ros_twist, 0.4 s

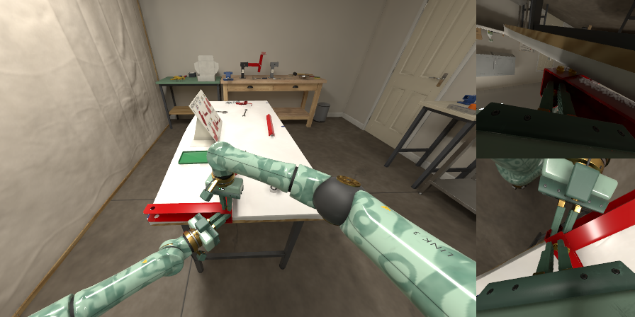R 534 40 79, -3 -4 -100, 27 96 -4, 10. L 531 44 42, 69 -72 2, 72 69 -4, 10. Base. Head 0 35. Camera 177 1 533, 82 0 -57, 0 -100 0

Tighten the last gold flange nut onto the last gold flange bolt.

right_twist: {linear: {x: 0.001, y: 0.001, z: 0.000}, angular: {x: -0.01, y: -0.01, z: -0.29}}
right_gripper: {position: 0.025}
left_twist: {linear: {x: 0.000, y: 0.000, z: 0.000}, angular: {x: 0.00, y: 0.00, z: 0.00}}
left_gripper: {position: 0.000}
cmd_vel: {linear: {x: 0.000, y: 0.000}, angular: {z: 0.000}}
head: {pan: 0.00, tilt: 0.00}
